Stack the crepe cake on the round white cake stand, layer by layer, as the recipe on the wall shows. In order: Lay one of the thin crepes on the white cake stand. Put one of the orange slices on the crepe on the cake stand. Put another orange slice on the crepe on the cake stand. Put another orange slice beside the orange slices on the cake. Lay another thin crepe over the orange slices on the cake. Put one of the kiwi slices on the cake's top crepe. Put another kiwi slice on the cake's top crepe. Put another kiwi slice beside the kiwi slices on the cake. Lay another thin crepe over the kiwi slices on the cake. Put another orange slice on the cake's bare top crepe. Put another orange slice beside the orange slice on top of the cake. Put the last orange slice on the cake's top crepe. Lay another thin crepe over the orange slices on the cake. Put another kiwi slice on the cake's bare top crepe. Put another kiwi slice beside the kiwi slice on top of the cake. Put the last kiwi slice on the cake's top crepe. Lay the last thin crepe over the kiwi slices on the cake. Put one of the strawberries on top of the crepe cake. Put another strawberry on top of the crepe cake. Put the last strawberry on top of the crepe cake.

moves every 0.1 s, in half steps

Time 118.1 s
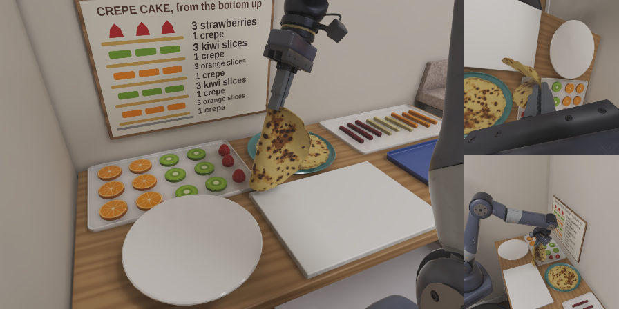C533 R517561379474591468442458430003e549479321

R451520438
R453516440
R454510444
R454506446
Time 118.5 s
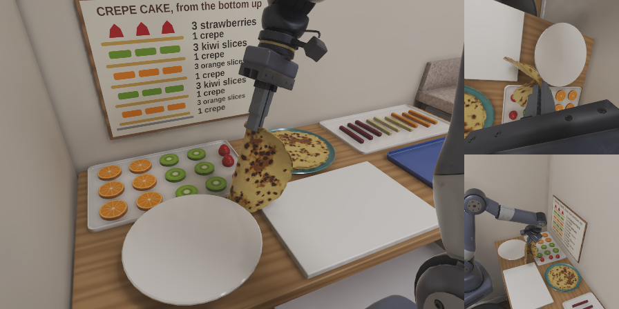C533 R507565366473591468442458430003e547476312

R456504447
R458504447
R458506447
R459510449
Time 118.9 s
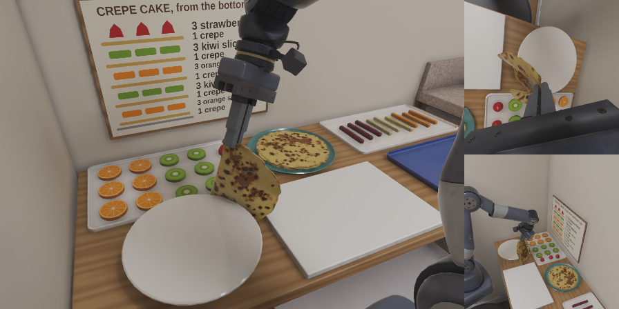C533 R497566354473591468442458430003e545474306

R461518451496500503500
R463526453495500505500
R464532457495500505500
R466536456497500505500
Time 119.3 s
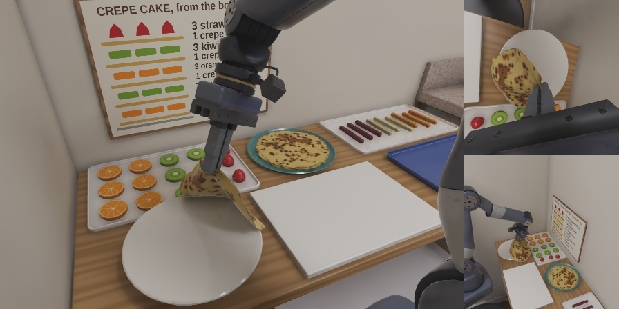C533 R489573344471589465443455431003e543473304

R468538458504500497500
R471536464513500490500
R474532469514498488500
R478530473514500488500
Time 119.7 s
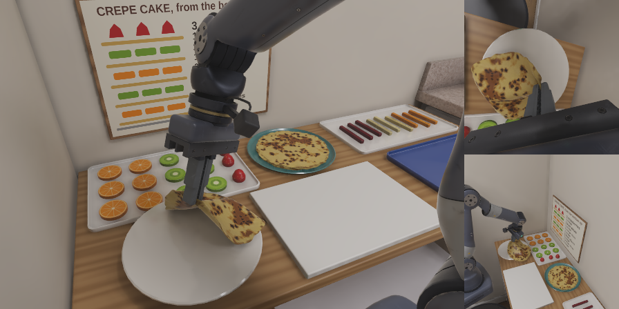C533 R482581336478594472441465428003e540474302

R480530474516500488500
R483528476518500487500
R485526480518500487500
R485526480516500486500
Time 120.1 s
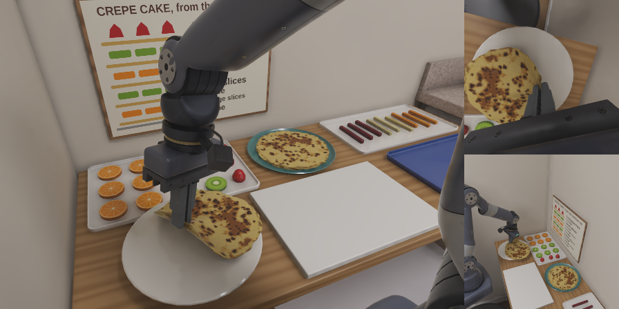C533 R479586331486598484438479424003e536474299

R485524480516500486500
R483524482516500486500
R485522482514500488500
R485520482513500490500
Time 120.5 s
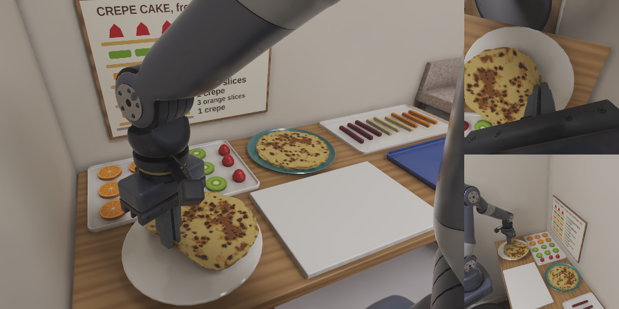C533 R475593326498600497437496423003e530475297

R487518482513500490500
R488516484511500492500
R488516484509500493500
R490512485509500493500
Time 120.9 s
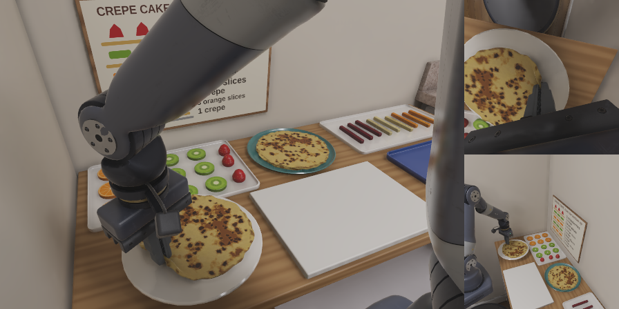C533 R471596322504600505437506423003e524477296

R495506491
R500502498502500498532
hold
hold
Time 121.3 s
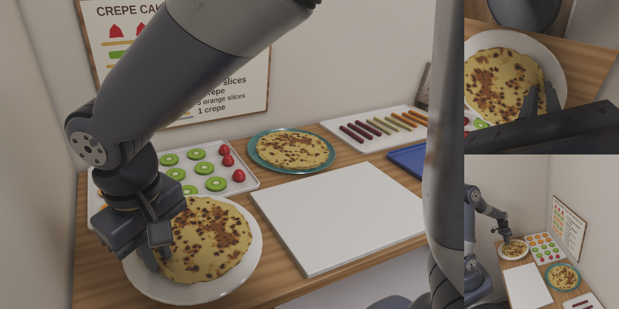C533 R471597322506600507437509423020e522477295

hold
hold
hold
hold
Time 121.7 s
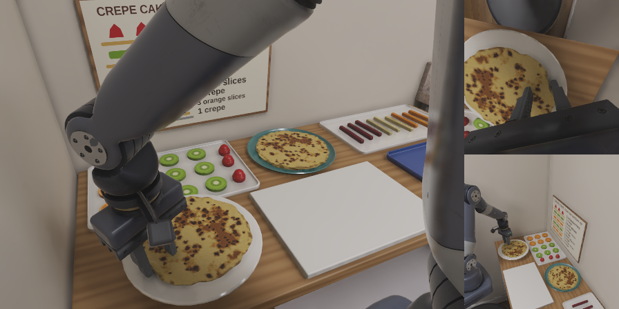C533 R471597322506600507437509423035e522477295

hold
hold
hold
R502500502
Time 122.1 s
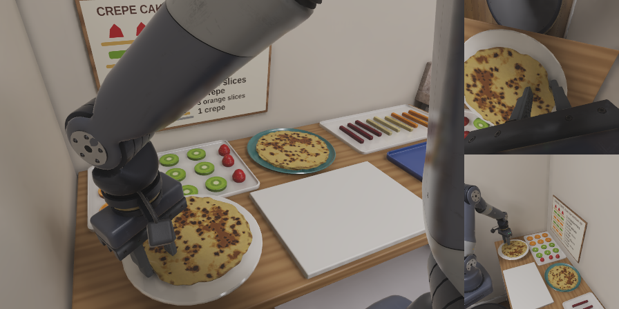C533 R471597322506600507437509423035e522477295

hold
hold
hold
R500482512
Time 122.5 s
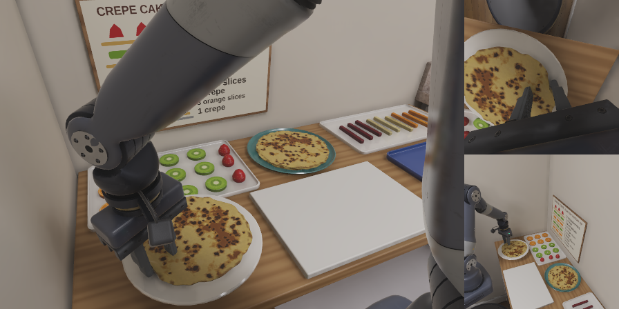C533 R471597322506600507437509423035e522477295

R494468527500500500535
R483474553498498502500
R476488574
R473498584496498503500
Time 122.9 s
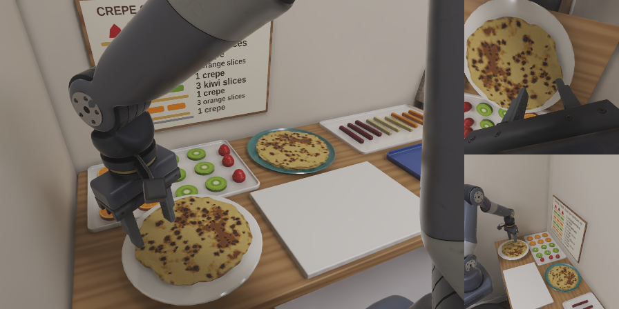C533 R467592335505600506437507422057e522478299

R474500586496498503500
R472500589498498502500
R472500587498498502500
R472500587498498502500
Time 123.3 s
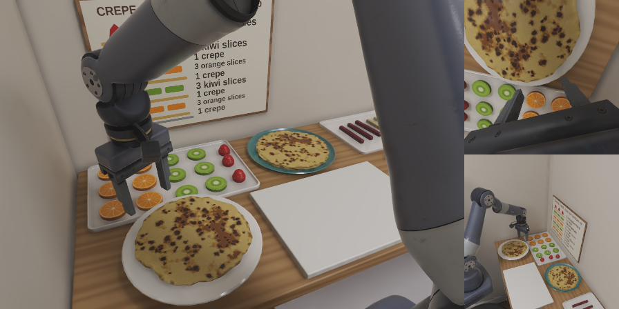C533 R460592354503600503439504421070e516485310

R473504584499498504500
R478518574499498504500
R482534559498498502500
R487540538498498502500
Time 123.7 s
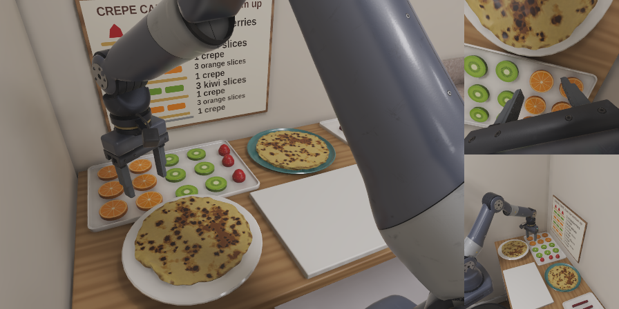C533 R455597368501600501440502420070e510493321

R495536519498498502500
R501520508498498502500
hold
R502498498
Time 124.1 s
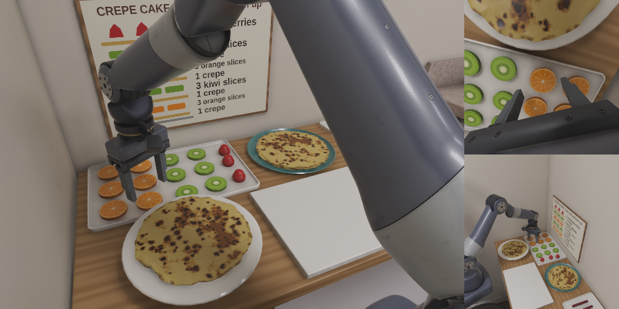C533 R454602371500600500441500419070e508497324

hold
hold
R502498500
R502504500
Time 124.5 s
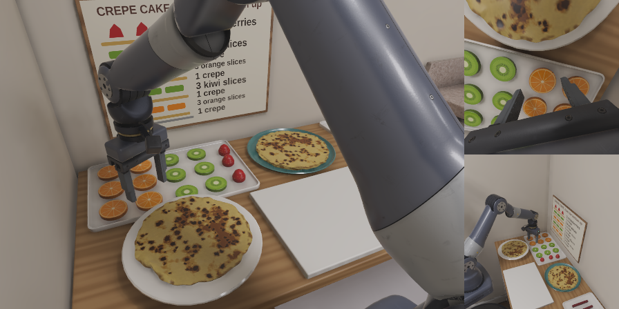C533 R454602371500600500441500419070e508497324

R502514498
R501522496
R501530496
R504530497
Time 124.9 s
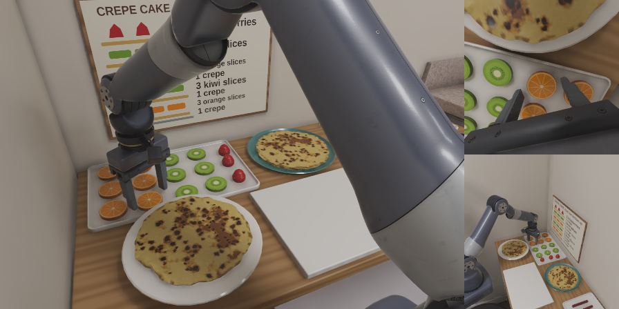C533 R454608370500600500441500419070e506499325

R504520497
R502510498
hold
hold
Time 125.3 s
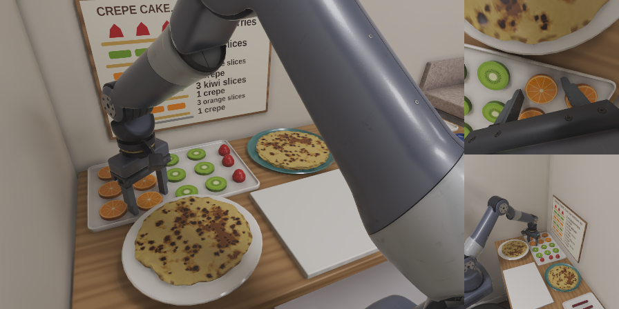C533 R454610370500600500441500419070e505500326

R502498500500500502497
hold
hold
R502498500500500500497
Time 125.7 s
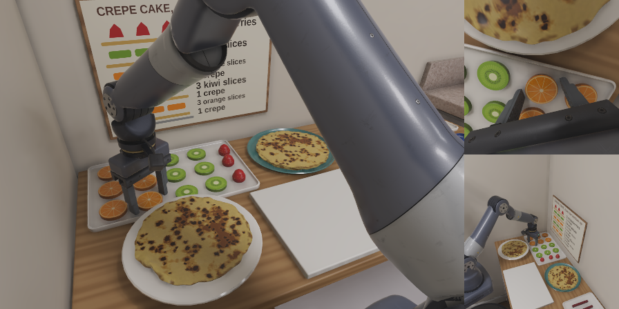C533 R454610370500600500441500420064e506500326

hold
R502498500500500500497
hold
R502498500500500500497
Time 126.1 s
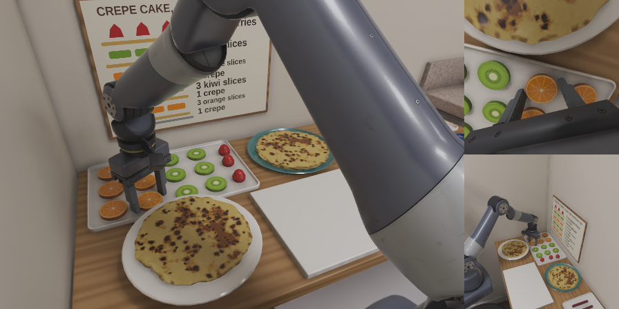C533 R454610370500600500441500420058e506500326

hold
R504498499500500500497
hold
R502498500500500500497
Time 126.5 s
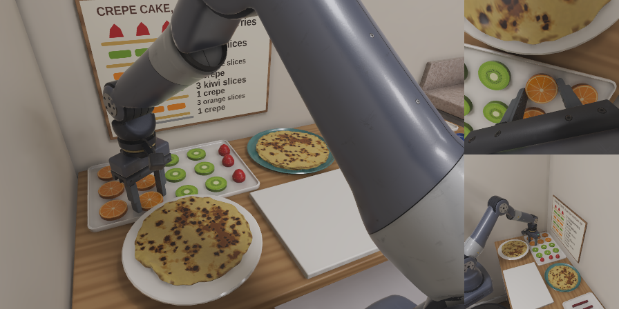C533 R454610370500600500441500420055e506500326

hold
hold
R502496498502500500497
R502484498
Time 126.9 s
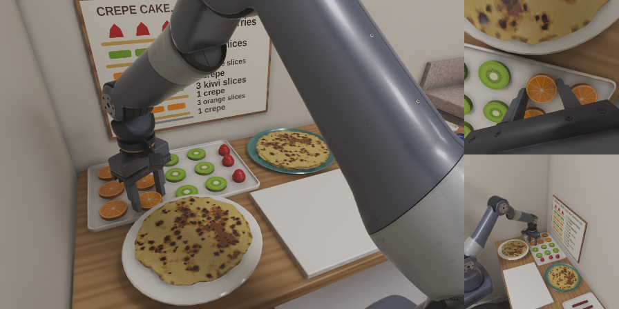C533 R454609370500600500441500419053e505500326

R502466500
R502452500
R504448499
R504466499
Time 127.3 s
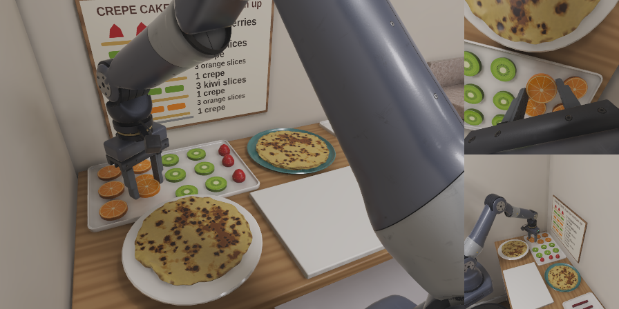C533 R454600370500600501441501419053e508496323

R502488500
hold
hold
R510482484
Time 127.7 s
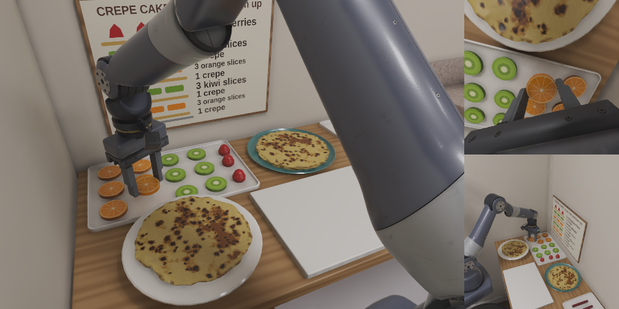C533 R454599370500600500441501420053e509496323

R517468465
R529462444
R535470429
R539482420
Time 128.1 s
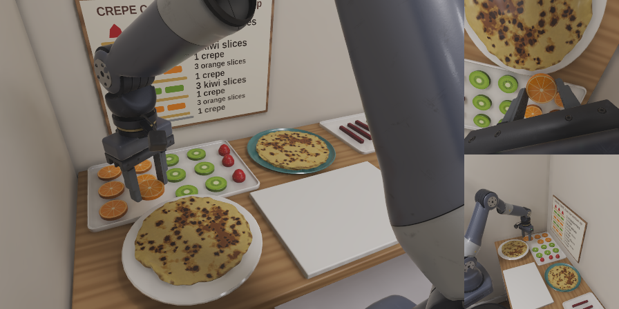C533 R459593359500600501441501419053e515487315

R541494418498500500500
R543498415
R543498417
R543500415
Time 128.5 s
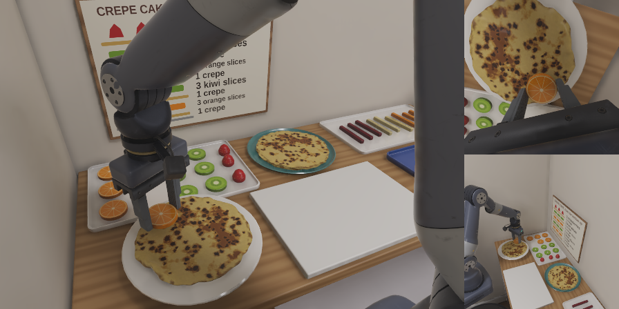C533 R470592339500600500441500420053e523479304

R540504422
R530518441
R519530463
R508526483
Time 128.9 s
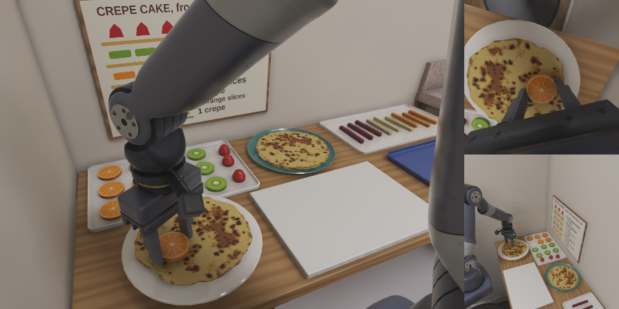C533 R475597327500600500441500419053e526476298

R503518494500500500515
hold
R502502500
hold
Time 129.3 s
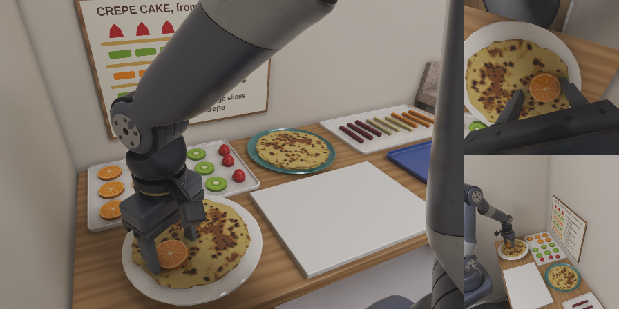C533 R475598327500600500441500419068e525477299

hold
hold
R498478512
R490460530
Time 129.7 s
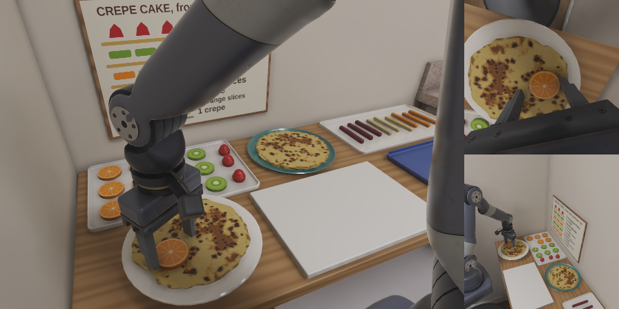C533 R475595329500600500441500419068e526477299

R476466558500500500503
R461484584
R455496599500498500500
R455498601
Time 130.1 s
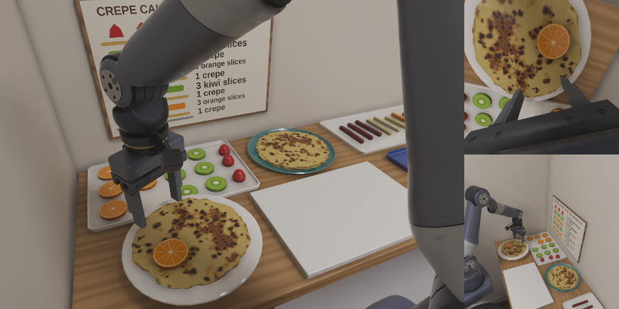C533 R467592344500600500441500419071e521480306

R455500601
R456504603500498500500
R457512599
R457520597
